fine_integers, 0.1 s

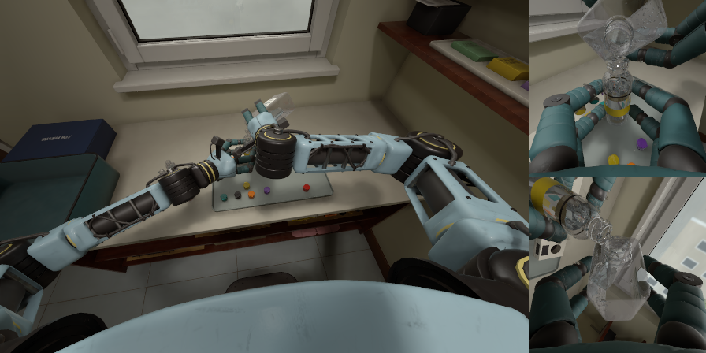R 521 -58 279, 91 -1 -42, 38 46 80, 50, tips 19 -33 131, 19 33 131, -19 33 131, -19 -33 131. L 490 -13 202, 62 -74 -26, -76 -65 1, 25, tips 18 20 130, 19 -21 131, -19 -21 130, -19 21 131. Base. Head -8 56. Camera 124 -10 603, 55 -8 -83, -14 -99 0
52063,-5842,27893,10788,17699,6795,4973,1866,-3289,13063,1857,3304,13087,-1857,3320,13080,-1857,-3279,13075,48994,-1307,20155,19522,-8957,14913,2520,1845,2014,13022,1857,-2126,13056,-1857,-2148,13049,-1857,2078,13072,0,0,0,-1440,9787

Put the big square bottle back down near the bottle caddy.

52064,-5897,27932,10792,17708,6788,3519,1859,-1401,12662,1857,589,12313,-1857,513,12278,-1857,-492,12275,48981,-1309,20174,19519,-8956,14915,1064,1844,439,12437,1857,377,11942,-1857,343,12052,-1857,-431,12059,2,-4,1,-1443,9784
